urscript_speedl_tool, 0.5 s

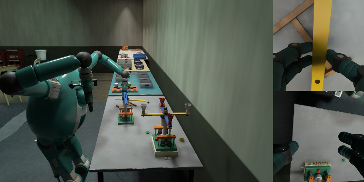R -228 369 978, 2 98 21, -28 -20 94, 60, tips 0 -39 145, 12 37 147, -12 38 146. L -104 640 1844, -1 100 1, 5 -1 100, 14, tips 0 17 145, 12 -14 146, -12 -14 146. Base. Camera 1506, 0 29 96, 100 -1 0

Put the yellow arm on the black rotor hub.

speedl(in_tool([0.000, 0.000, 0.000, 0.00, 0.00, 0.00]), a=5) # right
rq_move(134) # right
set_thumb([0.000, 0.000, 0.000]) # right
set_index([0.000, 0.000, 0.000]) # right
set_middle([0.000, 0.000, 0.000]) # right
speedl(in_tool([-0.003, -0.008, -0.099, -0.01, -0.01, 0.70]), a=5) # left
rq_move(254) # left
set_thumb([0.000, 0.000, 0.000]) # left
set_index([0.000, 0.000, 0.000]) # left
set_middle([0.000, 0.000, 0.000]) # left
set_base([0.000, 0.000, 0.000])
